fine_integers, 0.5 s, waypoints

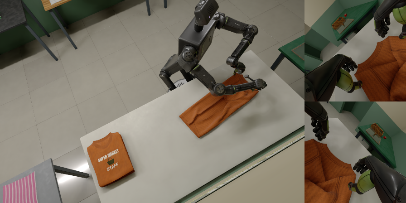R 567 20 63, 0 -2 -100, 28 96 -2, 42, tips 15 18 124, 21 75 125, 4 75 125, -12 76 122, -27 78 109. L 393 92 64, 0 -2 -100, -62 -78 1, 42, tips 15 -19 124, 21 -75 125, 4 -75 125, -12 -76 121, -27 -78 109. Base. Camera 423 -1014 1479, -33 32 -89, 83 54 -12
56692,2041,6261,-4362,-31087,248,4224,1494,1803,12440,2110,7518,12528,389,7536,12504,-1236,7621,12158,-2750,7803,10915,39329,9191,6419,29540,-10259,101,4162,1518,-1861,12429,2080,-7548,12541,413,-7498,12549,-1238,-7565,12147,-2718,-7751,10937,0,0,0

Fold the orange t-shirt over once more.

56843,1247,1946,-4233,-31084,254,4192,1512,1782,12470,2108,7449,12547,389,7487,12552,-1240,7548,12154,-2744,7793,10959,38988,8666,2159,29542,-10262,94,4180,1531,-1836,12431,2076,-7554,12538,416,-7504,12545,-1235,-7573,12145,-2712,-7770,10935,12,-24,-2
